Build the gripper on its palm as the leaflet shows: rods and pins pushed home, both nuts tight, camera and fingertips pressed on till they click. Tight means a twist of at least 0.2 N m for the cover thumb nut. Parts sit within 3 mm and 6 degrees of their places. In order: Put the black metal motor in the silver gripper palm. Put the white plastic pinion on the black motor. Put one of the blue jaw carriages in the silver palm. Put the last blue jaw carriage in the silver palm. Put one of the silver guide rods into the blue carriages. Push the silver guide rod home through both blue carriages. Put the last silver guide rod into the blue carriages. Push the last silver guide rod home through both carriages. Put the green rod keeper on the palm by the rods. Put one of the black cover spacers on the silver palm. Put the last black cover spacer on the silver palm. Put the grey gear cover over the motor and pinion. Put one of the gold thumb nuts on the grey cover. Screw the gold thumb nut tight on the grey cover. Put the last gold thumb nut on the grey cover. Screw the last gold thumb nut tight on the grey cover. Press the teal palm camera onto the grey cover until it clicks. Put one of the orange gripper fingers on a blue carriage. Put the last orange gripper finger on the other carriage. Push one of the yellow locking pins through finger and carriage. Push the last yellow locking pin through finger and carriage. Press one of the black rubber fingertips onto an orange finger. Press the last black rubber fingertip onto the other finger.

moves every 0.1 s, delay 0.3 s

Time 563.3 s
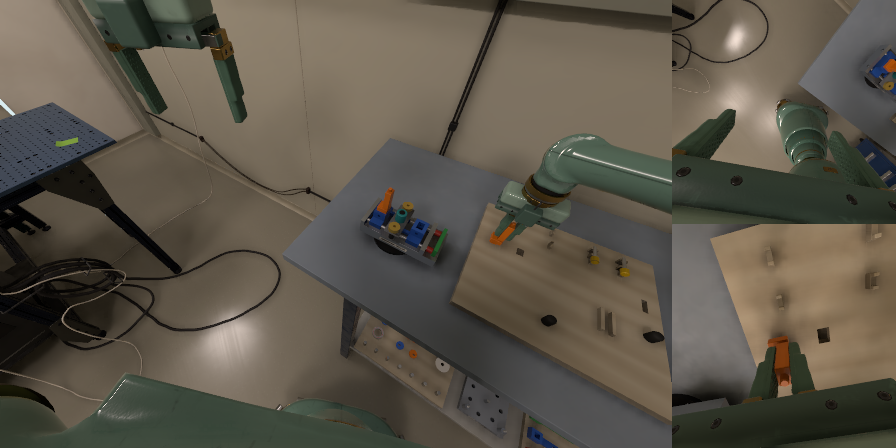C551 R602619331499600500584500445013e622543265 L456543328500600500598500480110e397500289

R500486500
R499482500
R499482499
R500488499
hold
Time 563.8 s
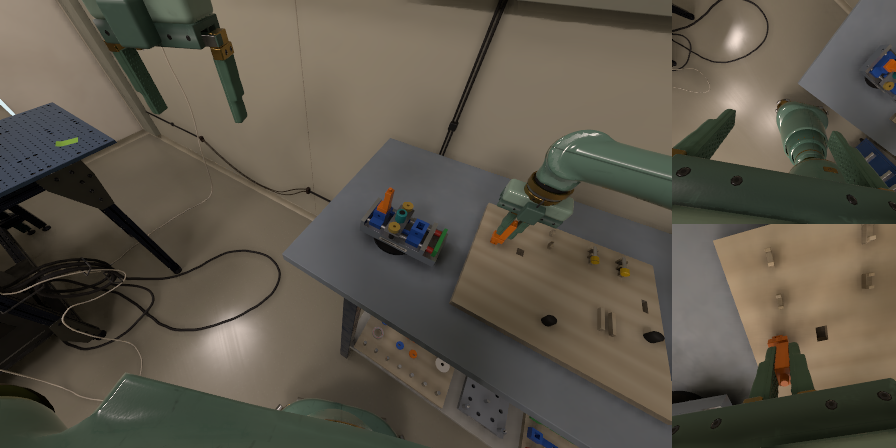C551 R602616331499600500583500445013e622542264 L456543328500600500598500480110e397500289

hold
hold
R498494500500494500500
R495488500500486500500
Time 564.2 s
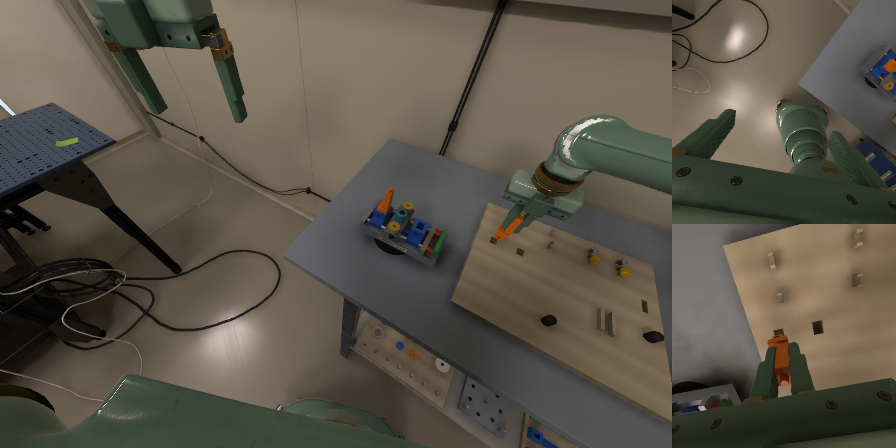C551 R602611331499600500583500445013e623540264 L456542328500600500598500480110e397500289

R488484500500473500500
R481483500499463500500
R476484500499458499500
R474486500500456500500
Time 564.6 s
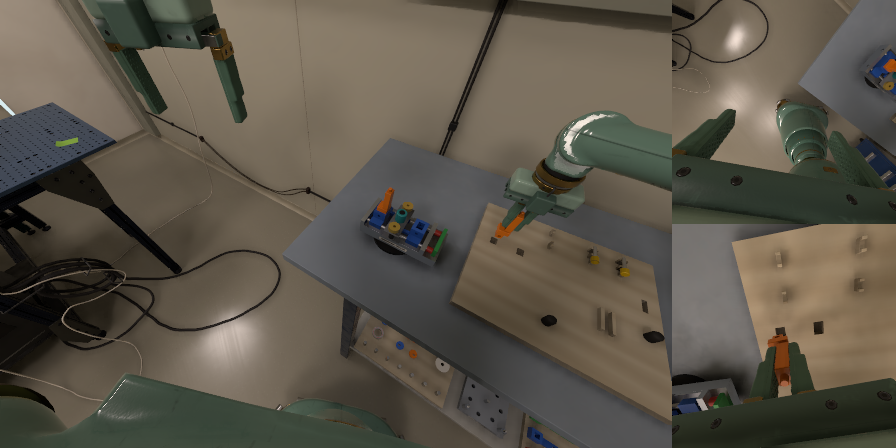C551 R601609332499600500588500453013e623539264 L456542328500600500598500480110e397500289

R473487500500456500500e493497508
R472488500500456500500e492497509
R470489500500456500500
R470490500500456500500
